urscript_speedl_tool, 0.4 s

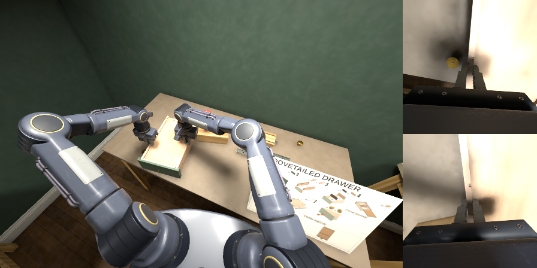R -78 686 494, 0 100 0, -96 0 29, 12. L -285 686 485, 0 100 0, 96 0 -28, 12. Base. Camera 1582, 0 78 63, 100 0 0

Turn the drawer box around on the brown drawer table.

speedl(in_tool([-0.024, 0.018, 0.000, 0.01, 0.01, -0.14]), a=5) # right
rq_move(255) # right
speedl(in_tool([-0.002, -0.009, 0.000, 0.00, 0.00, -0.12]), a=5) # left
rq_move(255) # left
set_base([0.000, 0.000, 0.000])
